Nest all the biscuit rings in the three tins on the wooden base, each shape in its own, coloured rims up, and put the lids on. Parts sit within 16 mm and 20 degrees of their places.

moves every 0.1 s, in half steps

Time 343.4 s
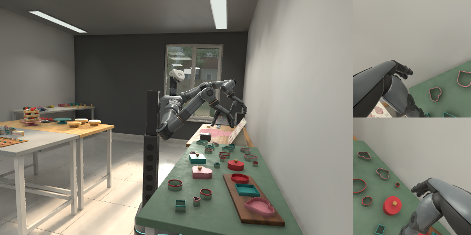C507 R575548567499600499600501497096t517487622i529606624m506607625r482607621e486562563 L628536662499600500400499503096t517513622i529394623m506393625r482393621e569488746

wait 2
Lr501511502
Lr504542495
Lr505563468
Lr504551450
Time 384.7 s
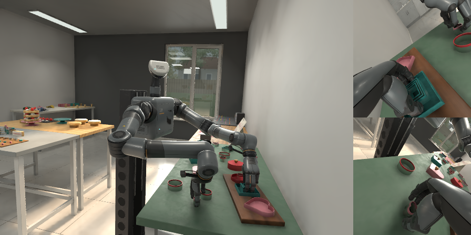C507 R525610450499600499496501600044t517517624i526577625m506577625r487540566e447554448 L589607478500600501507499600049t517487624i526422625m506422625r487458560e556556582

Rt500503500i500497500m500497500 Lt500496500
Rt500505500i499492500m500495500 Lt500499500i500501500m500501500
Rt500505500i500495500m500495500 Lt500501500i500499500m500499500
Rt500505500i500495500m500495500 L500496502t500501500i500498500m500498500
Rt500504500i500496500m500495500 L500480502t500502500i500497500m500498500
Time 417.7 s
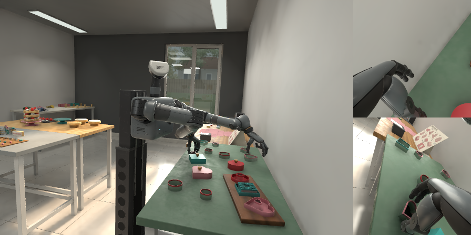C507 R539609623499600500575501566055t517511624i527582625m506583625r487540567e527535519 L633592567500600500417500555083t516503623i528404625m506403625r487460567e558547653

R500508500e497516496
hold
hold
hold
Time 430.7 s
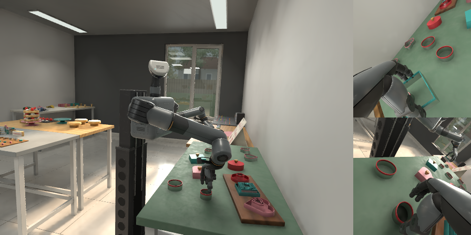C507 R540603468500600500489500599064t517506623i527588625m506587625r487540566e467519444 L577594689499600501425499566076t517499624i528406625m506405625r487459558e477560683

L549500375498516498500t501481500r500499499
L549498375500516498500
L547498375500516500500
L547500375498516500500
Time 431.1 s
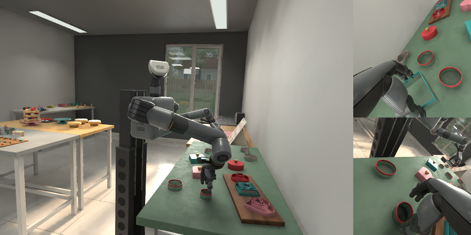C507 R540603468500600500489500599064t517506623i527588625m506587625r487540566e467519444 L587594661499600501433499575076t517499624i528406625m506406625r487458557e485561683

L545500377498516500500
L541498374498516500500e566494503
L535498372498516498500e570490501
L529500371500516498500e575492494
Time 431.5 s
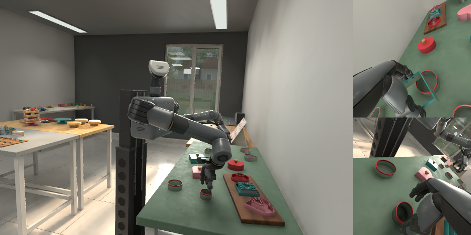C507 R540603468500600500489500599064t517506623i527588625m506587625r487540566e467519444 L596594634499600500443499582076t517499624i528406625m506406625r487458557e500560684

L527498370500516498500t502482501i499509501m500509500r500499499
L527498370498516498500
L525500370498516500500
L525500370498516500500t501481500m500510499
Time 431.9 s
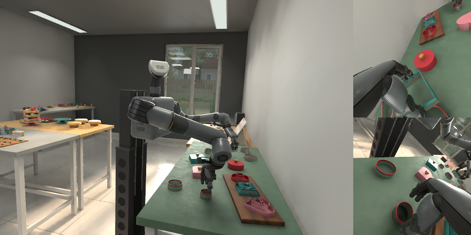C507 R540603468500600500489500599064t517506623i527588625m506587625r487540566e467519444 L602594605499600501454499589077t518499624i528406625m506406625r486457556e519558680

L525498370498516498500t501480500i499510501
L522498368498516498500
L514498367498516500500
L506498366498518500500
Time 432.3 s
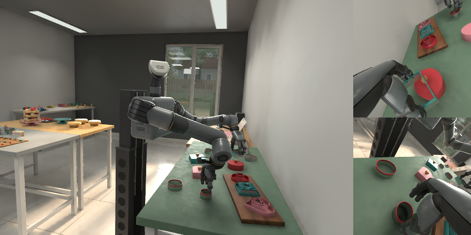C507 R540603468500600500489500599064t517506623i527588625m506587625r487540566e467519444 L606594577499600501465499594076t518499624i528406625m506406625r486457556e539561667

L500500365498518500500t501481500
L498500365498516498500
L496498364498516498500
L494498366498516500500
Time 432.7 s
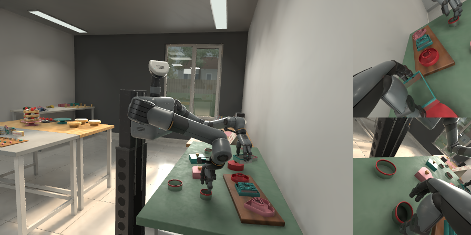C507 R540603468500600500489500599064t517506623i527588625m506587625r487540566e467519444 L606594548500600501477499597076t518499624i528406625m506406624r486457556e553564646

L490500365498516500500t500482501i500508501m500509500
L486500365498516500500t500483501m500508500
L477498368498516500500
L467498369498516498500t501482501i500509501m500509500
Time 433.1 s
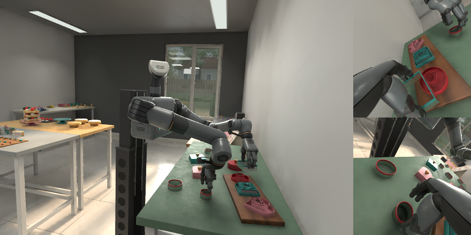C507 R540603468500600500489500599064t517506623i527588625m506587625r487540566e467519444 L602594519499600501489499599077t517499624i528406625m506406625r486457556e561564623

L461500370498516498500t501480500i499510501m500510500
L457500371498518500500
L456500373498518500500
L458502377498516500500
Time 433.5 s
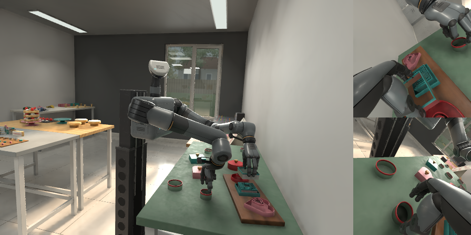C507 R540603468500600500489500599064t517506623i527588625m506587625r487540566e467519444 L593594491500600500502500600076t517499624i528406625m506405625r486457556e561559599

L463506396500512500500
L472508422498508500500
L483506457
hold
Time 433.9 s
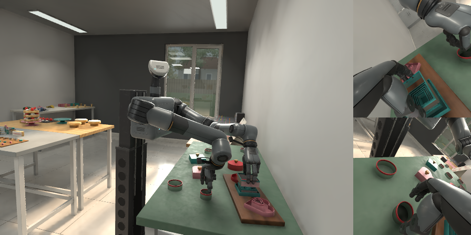C507 R540603467500600500489500599064t517506623i527588625m506587625r487540566e467519444 L588595477500600500507500600076t517499624i528406625m506405625r486457556e557554582

L500500502
hold
R498500500
R496508499 L502504502500500498500
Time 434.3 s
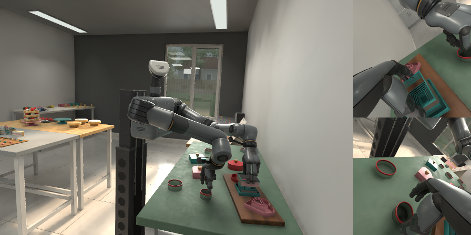C507 R540603468500600500489500599064t517506623i527588625m506587625r487540566e467519444 L589595477500600500506500600076t517499624i528406625m506405625r486457556e557554583

R494516499500502500500 L503508506
R496524499 L503510506
R498530500 L501510504
R500526500 L500518500
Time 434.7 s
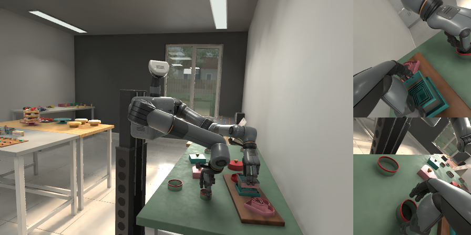C507 R539609467499600500490500599064t517506623i527588625m506587625r487540566e468521444 L589598479501600500506500600076t517499624i528406625m506405625r486457556e557556584

R500518500 L500528500
L500532500
R500502502 L498532502t502481500
L498524502
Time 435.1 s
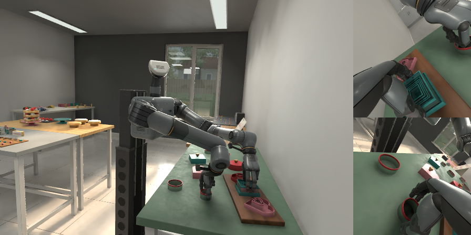C507 R539610467500600500490500599064t517506623i527588625m506587625r487540566e468522444 L589605479500600500506500600077t517499624i528406625m506406625r486457556e555558583

L500514500
L500506500
hold
Lt502482501i499509501m500509500
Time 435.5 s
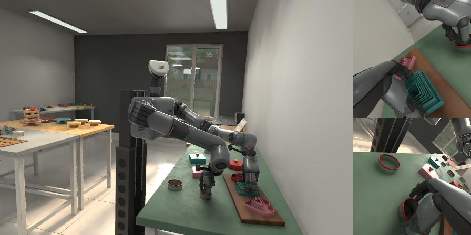C507 R539610467500600500490500599064t517506623i527588625m506587625r487540566e468522444 L589606478500600500506500600077t517499624i528406625m506406625r486457556e555558583

hold
hold
hold
Rt500506500i500497500m500495500 L500498500500498500500t500491501i500505501m500505500
Ri499491499 Lt499500500i500501500m500501500
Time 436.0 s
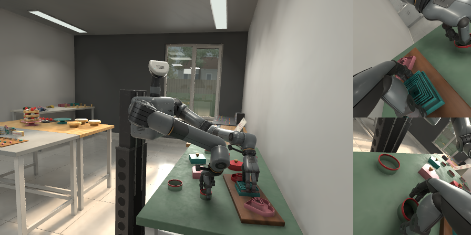C507 R539610467500600500490500599063t517507623i527587625m506586625r487540566e468522444 L589606479500600500506500600077t518499624i528406625m506406625r486457556e555558583

Rt500506500m500495500 Lt500501500i500499500m500499500
Rt500505500i500496500m500495500 L500498500t500501500i500498500m500498500
Rt500501500m500499500 L500482500t500501500i500497500m500497500
Rt500506500i500497500m500497499r500500499 L501464508t500502500i500497500m500497500
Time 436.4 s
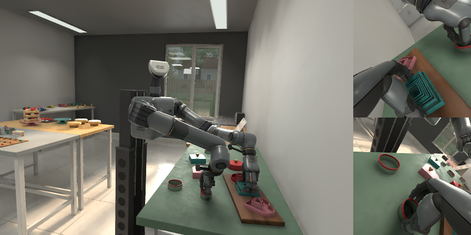C507 R539610467500600500490500599051t517513624i527580625m506581625r487540566e468522444 L589604478500600500506500600082t518502624i528403625m506404625r486457556e555558583

Rt500511499i500494499m500495499r500500497 L510460544t500503500m500496500r500501502
R500496500t501512499i500494499m500494499 L523466582t500503500r500501505
R500480502t501513498i499493499m500493499r500500497 L534480611500498502500t500503500i500499500r500501505
R503458504t501512499r500500497 L534494624500496502500t499502500r500501505
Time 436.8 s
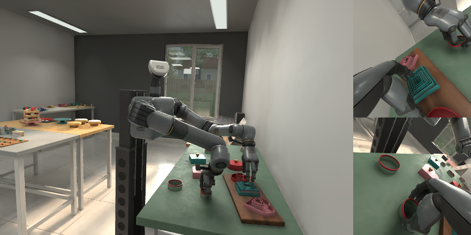C507 R539609467500600500490500599047t517515624i526578624m506580624r487540563e468522444 L593597494501600499505501600089t517506624i528401625m506400625r487458560e560561598

R516434514500504500500t501510499i500494500m500494499r500500497 L529500629502496502500r500501505
R533420527500508500500t501508499i500495500m500496499r500500497e510472503 L525500630502496502500r500501505
R560440548500510502500t501507500i500496500r500500497e541484509 L517500631
R586470568500512502500t501505500i500497500m500497500r500501498e567500515 L510502635502496500500t500501500e485506617
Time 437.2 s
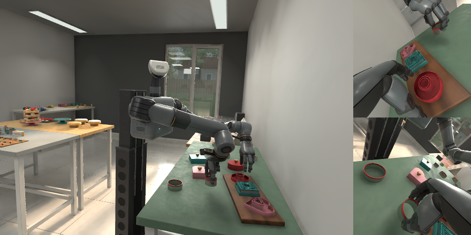C507 R547594473499600500495500600048t517514624i526578625m506579624r487540560e471517445 L598597521500600499502501600090t517506624i528400625m506400625r487459566e559566622

R598490580500514500500t500505500m500498500e580508523 L506504634
R600498580498514498500t500504500i500498500r500501500 L502502633502496502500
R596502579498514498500r500501501 L495502632
R597500577500514498500r500500502e585518544 L487500631500496500500
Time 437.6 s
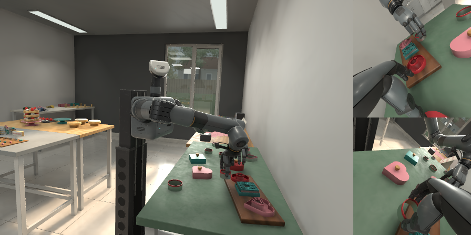C507 R568593491499600499505501600049t517514624i526578625m506580625r487541559e489520451 L598597550500600500499500600091t517507624i528400625m506400625r487459566e552565647

R597500577500514498500t501506499e584514551 L481500631
R593502575500514498500t501507499i500497499e581512557 L476502632502496502500
R575506560500510498500m500497499r500501499 L474502632
R553508541498506498500 L471502629502498502500
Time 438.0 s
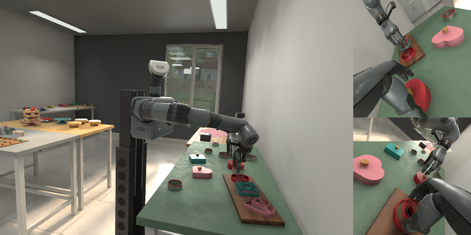C507 R587594506498600500514500599048t517514624i526579624m506580625r487541560e506523463 L593597579500600500496500600091t517507624i528400625m506400625r487459566e537560669

R528506520i500497500 L467500627502496500500e411466575
R507502505 L463500624502496500500e405476562
Ri500496500m500497500r500500499 L457500623502496502500e399486549
L455502625
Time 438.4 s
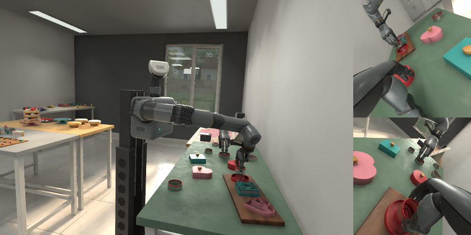C507 R591595509499600499515501599048t517514624i526579625m506580624r487542559e509524466 L585597605501600500493501600091t517507624i528400625m506400625r487459566e516555683

L455502625502496502500
L453502625
L451506625502496500500
Rt500506500i500497500 L454512617
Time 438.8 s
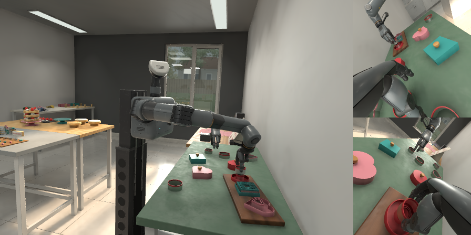C507 R591595509499600499515501599048t517514624i526578625m506580625r487542558e508524466 L575598632501600500491501600091t517507624i528400625m506400625r487459566e493556686

L466528588502498502500
Rt500505500r500500501 L479540554502498502500
L491530525
Ri500498500m500498500
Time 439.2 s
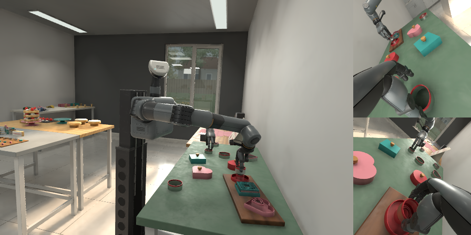C507 R591595509499600499515501599048t517514624i526578625m506580625r487542559e508524466 L570604645500600500490500599091t517507624i528400625m506400625r487459566e484557685

Rr500499501 L500502502
hold
Lt500497500i500501500m500502500
R502508502 L499502504t500495500i500504500m500504500
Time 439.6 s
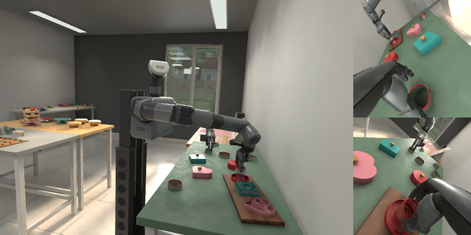C507 R591595509499600499515501599049t517514624i526579625m506580625r487541560e508524466 L570604645500600500490500599090t517506624i528400625m506400625r487459566e484557685

R503516504500500498500t500504499 L501506508m500504500
R502518502 L501512506t500496500m500504500
R500518500r500500501 L500518502t500496500i500503500m500504500
R500526500t501505500i500497500 L498522500t500497500
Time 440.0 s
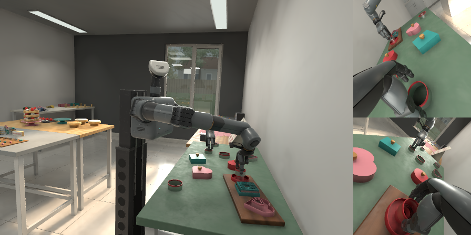C507 R591598509500600499515501599049t517514623i526579625m506580625r487541560e509526467 L570606646500600500490500599079t517501624i528405625m506405625r487459566e484557685

R500534500m500497499 L498524500i500503500
R500530500r500500499 L500520500t500497500i500499500m500502500
R500520500 L500514500t500500499i500500499m500501500
R498508500e504498503 L500506500t500498500m500501500
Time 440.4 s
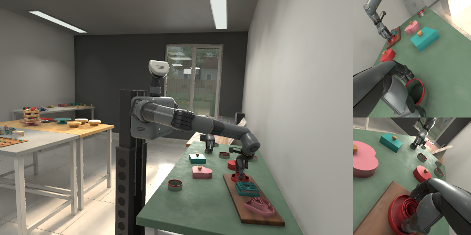C507 R591604509500600499515501599049t517514624i526578625m506579625r487541560e509530468 L570611646500600500490500599074t517497624i528406625m506408625r487459566e484558685

R498502500 Lt500502500i500501500m500499500
hold
hold
Rt500504500i500498500m500499500 Lt500497500i500502500m500503500
Rt500501500i500499500 Lt500495500i499508500m500505500
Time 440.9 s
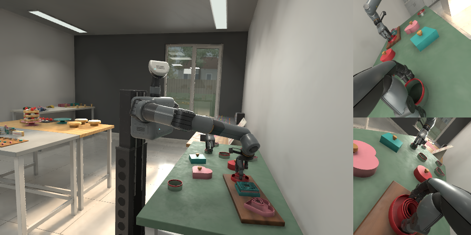C507 R591605509500600499515501599049t517514624i526578625m506580625r487541560e510529468 L570611646500600500490500599075t517499624i528407625m506407625r487459566e484559685

Rt500499500i500501500m500501500 Lt500495500i499509500
R500496500t500499500m500501500 Lt500495500i500504500m500505500
R500482500t500498500i500502500m500502500 Lt500495500i500503500m500505500
R494466499500498500500t500497500i500503500m500503500 Lt500499500i500500499m500501500
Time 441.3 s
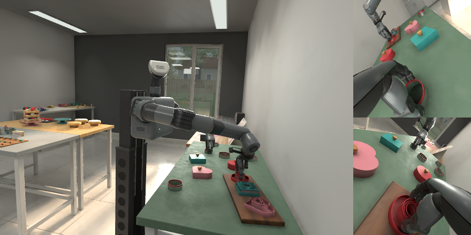C507 R591602510500600499515501599052t517512624i527580625m506581625r487541560e509527467 L570611646500600500490500599061t517492624i527415625m506414625r487459566e484559685

R461462491500490500500t500494500i501507500m500506500r500500501 L500500500t500492500i500505500m500504499r500500499
R424468480500480502500t500490500i501511500m500510500r500499504 L500496500t501484499i499508500m500507499r500500497
R401480473502470502500t500486500i501515500m500514500r500499505e440474448 L498480498t501480498i499510499m500509498e500500500
R389492471502464502500r500500505e438478451 L499458494t501484499i499508500m500507499r500500497e501486506
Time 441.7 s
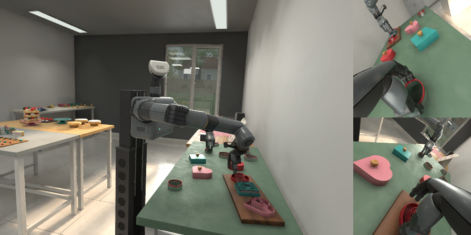C507 R578597506500600499502501600074t517502624i528592625m506592625r487540563e500523459 L570609646500600500490500599057t517490624i527417625m506415624r487459564e484558685

R383498472502460502500r500500503e433484455 L509432481t501487499i499508499r500500497e515480510
R381500472502458502500e433486461 L519418460t500490500i500506500m500505500e529480512
R383500472500458502500r500500501e436484467 L536438426t500493500i500505500m500504500r500500497
R385500471500458502500 L548468397t500494500i500504500m500503500
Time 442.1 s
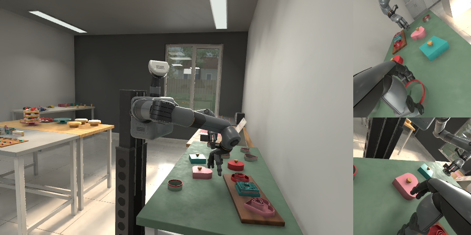C507 R552596500501600499471501596085t517495624i528598625m506597625r487540566e486519450 L574595637500600500490500599058t517491624i527417625m506416625r487459561e491555687

R385500471502458502500 L556488384t501495500i500503500r500499498
R383500470501460504500 L556496380498500500500
R383500470499460504500e431476485 L552500380t501494500
R383500472500458502500 L547500377t500493500i500504500
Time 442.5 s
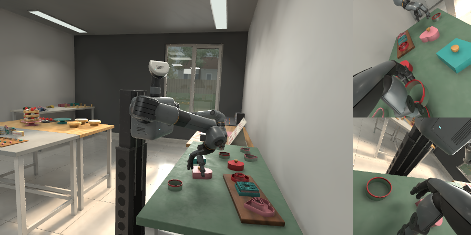C507 R527596493500600499444500583085t517495624i528598625m506597625r487540567e470516445 L586594612499600501490499599059t517491624i527417625m506416625r487458559e514551685

R385504473502458502500 L543500377
R392514476502462502500 L539500374t500492500
R426528482500472502500 L535500372r500499499
R459538491500484502500 L531500371
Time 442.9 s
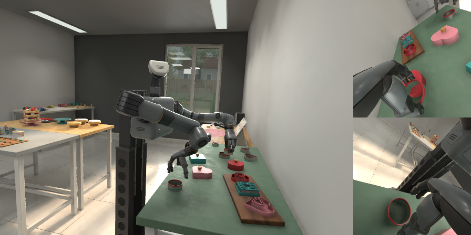C507 R506599489500600500424500565085t517495624i528598625m506597625r487540567e456513444 L594593585499600501490499599058t517491624i527417625m506415625r487458559e536552674

R484526496 L525502370
L518502367
R498500500 L508500366t501492500
L498500367r500500499
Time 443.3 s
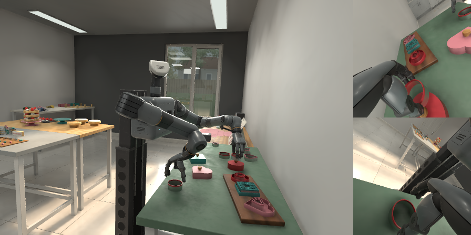C507 R504602488499600500422500563085t517496624i528598625m506597625r487540567e456514443 L599594557499600501489499599058t517491624i527417625m506415625r486457558e551559654

L487500367
L481502368i500505500
L473502369
L464502374
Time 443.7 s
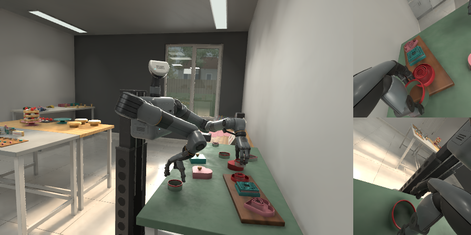C507 R504602488499600500422500563085t517496624i528598625m506597625r487540567e456514443 L596594529499600501489499599058t517491624i527417625m506415625r486457557e560563632

R500500500 L467506399
L475508428t501490499m500505499
L485506462i500506499
L494504487
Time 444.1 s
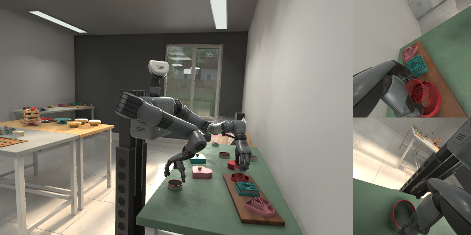C507 R504603488499600500422500563085t517496624i528598625m506597625r487540567e456515443 L591595512500600501489499599058t517491624i527417625m506416625r486457557e561564619

Lt501492500i500505500m500504500
Lt501493500i500503500m500503500
R500502500 L500500500t501496500i500502500m500501500r500500501
R502508498500498500500 L500504498t500496500r500501502
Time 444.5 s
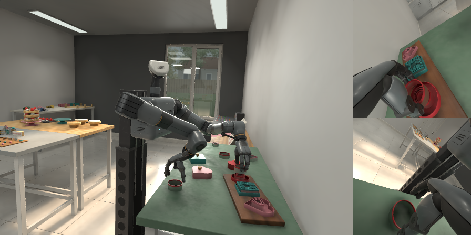C507 R504603488499600500422500563085t517496624i528598625m506597625r487540567e456515443 L590595512500600500489500599058t517491624i527417625m506416625r486457557e561564619

R502516498 L499510496r500501503
R502526498 L499512496i500503500m500502500r500501503
R500532500 L500512498t500494500m500503500
R500526500 L500516500i500504500
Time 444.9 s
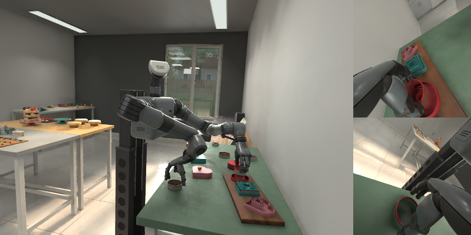C507 R504608488499600500422499562085t517496624i528598625m506597625r487540567e458517443 L590598511500600500489500599059t517491624i527417625m506415625r487459561e560565618

R500518500 L500518502r500500499
L500514502
R500502502 L502512500i500503500
L502518498
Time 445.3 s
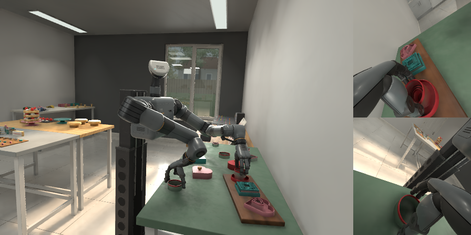C507 R504610488499600500422500562085t517496624i528598625m506597625r487540567e459519443 L591601512500600500489500599059t517491624i527417625m506416625r487459560e560566618

L500526498t500495500
L500524500
L500516502r500500501
hold
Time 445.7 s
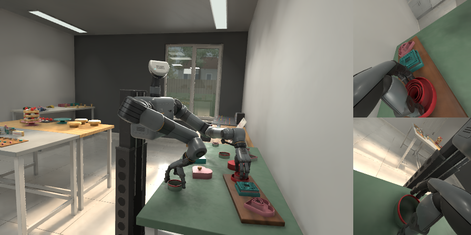C507 R504610488499600500422500562085t517496624i528598625m506597625r487540567e459519443 L591606511500600500490500599059t517491624i527417625m506416625r487459560e559567618

hold
hold
Rt500505500i500496500m500495500 Lt500497500i500502500m500501500
Rt500509500i499491500 L500500500t501500500i500501500m500501500
Rt500504500m500495500 Lt500501500i500499500m500499500
